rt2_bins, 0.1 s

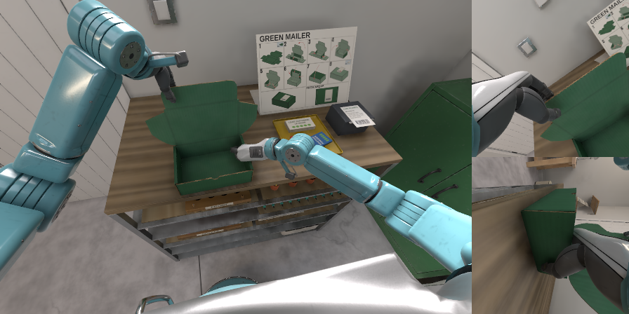R 535 -122 29, 73 5 -69, 0 100 7, 4, tips 15 37 124, 20 56 124, 4 58 124. L 571 64 261, 13 -13 -98, -99 -4 -13, 14, tips 15 -32 124, 21 -61 126, 4 -61 125. Base. Camera 125 -15 546, 60 -12 -79, -20 -98 0

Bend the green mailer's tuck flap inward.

0 128 128 128 128 128 128 255 128 128 128 128 128 128 128 128 128 128 128 128 128 128 128 241 128 127 128 128 129 128 128 129 128 128 128 128
